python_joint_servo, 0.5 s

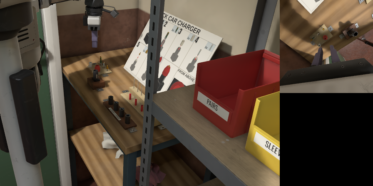R joints -55 99 89 74 81 95 38, 816 186 985, -2 0 -100, -85 -53 2, 24. Torso joints 642. Base. Camera -182 -533 1447, 78 39 -49, 47 -88 5
arm.servo_j([-0.965, 1.734, 1.554, 1.297, 1.409, 1.652, 0.670])
arm.gripper.move(0.024)
torso.move(0.642)
base.move(0.000, 0.000, 0.000)

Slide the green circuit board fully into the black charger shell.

arm.servo_j([-0.793, 1.666, 1.630, 0.979, 1.456, 1.594, 0.457])
